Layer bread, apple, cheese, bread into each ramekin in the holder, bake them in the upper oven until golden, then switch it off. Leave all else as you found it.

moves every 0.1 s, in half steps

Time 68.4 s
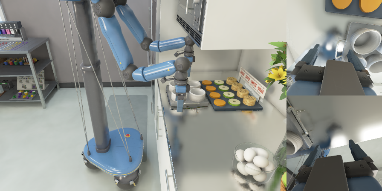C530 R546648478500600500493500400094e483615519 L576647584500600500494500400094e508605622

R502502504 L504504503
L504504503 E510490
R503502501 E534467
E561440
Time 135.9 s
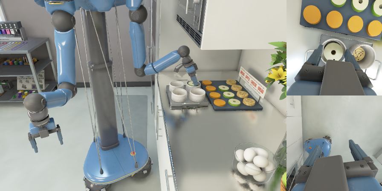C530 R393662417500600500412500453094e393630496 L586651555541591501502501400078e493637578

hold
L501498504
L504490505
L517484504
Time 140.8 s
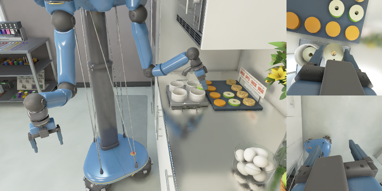C530 R393662417500600500412500453094e393631496 L593647531541591501502500400067e507634569

L456520474
L473524486
L486518496
hold
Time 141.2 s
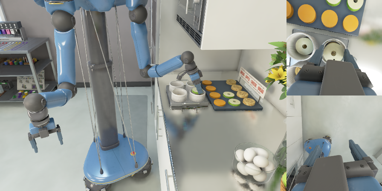C530 R393662417500600500412500453094e393631496 L586651527541591501502500400067e502635570

L500502503498502501500
hold
L500502503500500500500
L500502503500500500512
L500500503
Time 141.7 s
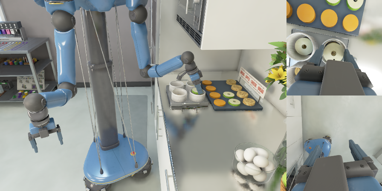C530 R393662417500600500412500453094e393631496 L586652527540591500501500400067e502635570

hold
hold
hold
L501492504499502496500
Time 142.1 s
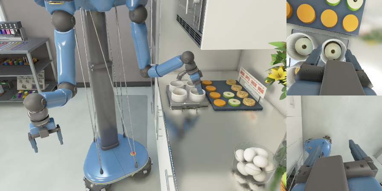C530 R393662417500600500412500453094e393631496 L586651527540591500501500400079e502635570

L508484504501504492500
L528486508500508490500
L551490512498510488500
L572496516499510486500
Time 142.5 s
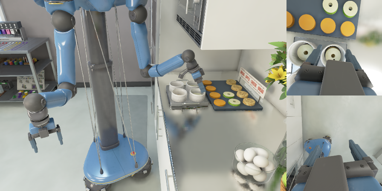C530 R393662417500600500412500453094e393631496 L592648528547588498496500400079e504635570

L586502517500510484500
L595508521499510486500
L600512521497512484500
L600518521497512484500
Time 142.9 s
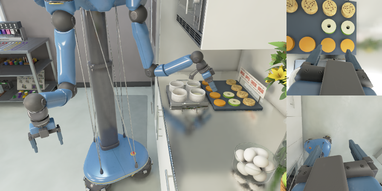C530 R393662417500600500412500453094e393631496 L613649532556582493487500401079e511633569

L597524521497510484500
L592526520499510486500
L584526517497510487500
L568522514495508488500
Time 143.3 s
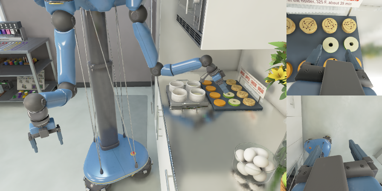C530 R393662417500600500412500453094e393630496 L633655535563576487480500402079e521630570

L550518513498506491500
L525510508
L507504505500502497500
L498502501499500498500
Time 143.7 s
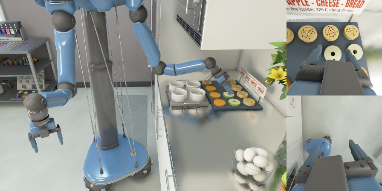C530 R393662417500600500412500453094e393630496 L641657537566573484476500403079e524629570

hold
hold
hold
hold
L500516503
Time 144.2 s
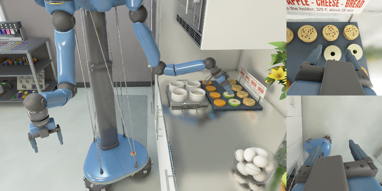C530 R393662417500600500412500453094e393631496 L641657537566573484477500403079e524629570

L500532503
L500536503
L500528503
L498516504
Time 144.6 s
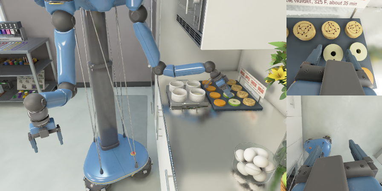C530 R393662417500600500412500453094e393631496 L641664537566573484477500403079e523629570

hold
hold
L497500503500500500486
hold
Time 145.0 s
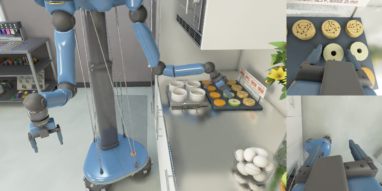C530 R393662417500600500412500453094e393631496 L641664537566573484477500403079e523630570

hold
hold
hold
hold
L500498503500500500496
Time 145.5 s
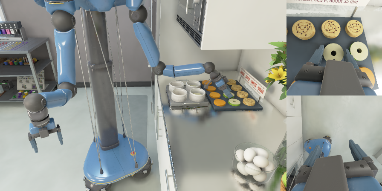C530 R393662417500600500412500453094e393631496 L641664537566573484477500403067e523630570

L495482504500496500500
L488464505500490500500
L469460510500484500500
L450462515500482500500
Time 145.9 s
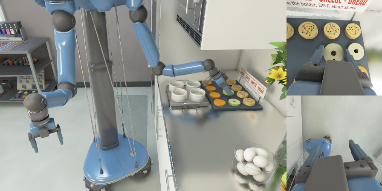C530 R393662417500600500412500453094e393630496 L638658537567573489483500401067e521630570

L430466519500482500500
L415470523500480500500
L405474526500478500500
L398476527500476500500
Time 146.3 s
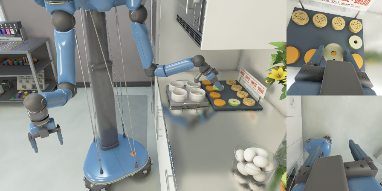C530 R393662417500600500411500453094e393631496 L620651541568573499498500400067e508634572

L394482528500476500500
L392486529500476500500
L390488530500476500500
L390490530500474500500
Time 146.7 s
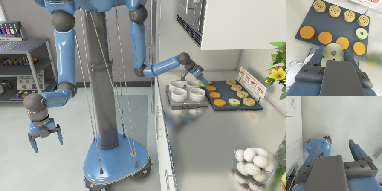C530 R393662417500600500412500453094e393631496 L597647547568573511516500401067e491637578

L392496529500476500500
L394500528498476501500
L396502528500478503500
L402506526501478502500
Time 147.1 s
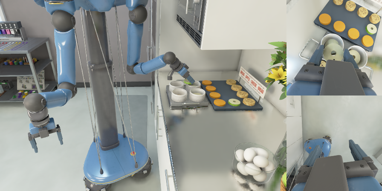C530 R393662417500600500412500453094e393630496 L574645552564573523534499406067e478635588

L415512523500480500500
L431518520500482500500
L450526515501484502500
L469530510501488502500
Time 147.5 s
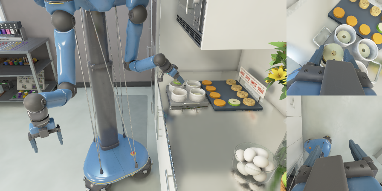C530 R393662417500600500412500453094e393630496 L559648556561573532546500411067e473633598

L487520506
L495508504498498501500
hold
hold
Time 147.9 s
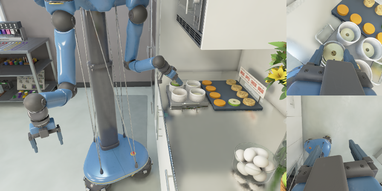C530 R393662417500600500412500453094e393630496 L557650556559573533549500413067e473633600

L498502501500500500512
hold
L500504503
hold
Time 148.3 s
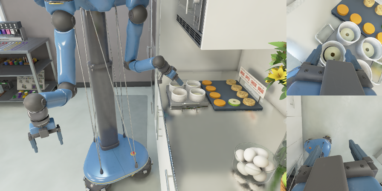C530 R393662417500600500412500453094e393630496 L557650556559573533549500413079e473633599

L500500503
L503486500500504500500
L510472497500508500500
L530470489500510500500
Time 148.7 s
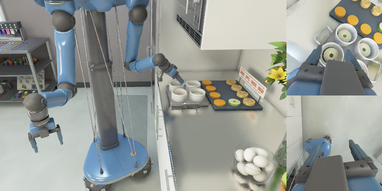C530 R393662417500600500412500453094e393630496 L559646555560573531546500411079e474633598

L550474479500510500500
L570482469499512498500
L582490461499514498500
L589500458500514500500
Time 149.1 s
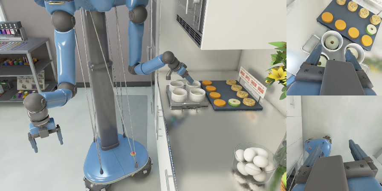C530 R393662417500600500412500453094e393631496 L575643547563573525537500407079e482636586

L593506455500516500500
L596512453500516500500
L596518453499516498500
L597522454499516498500
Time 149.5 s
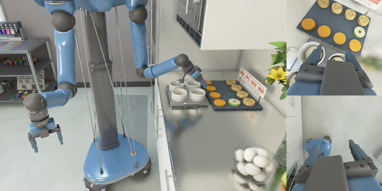C530 R393662417500600500412500453094e393631496 L596645537566573518526500403079e496636574

L597524454500516500500
L596524453500518500500
L596526453499518498500
L594528454499516498500
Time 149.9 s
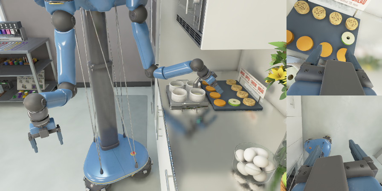C530 R393662417500600500412500453094e393631496 L618651526568573510514500401079e510633566

L591528454499514498500
L584524457500514500500
L575522462498512501500
L560520469497510500500
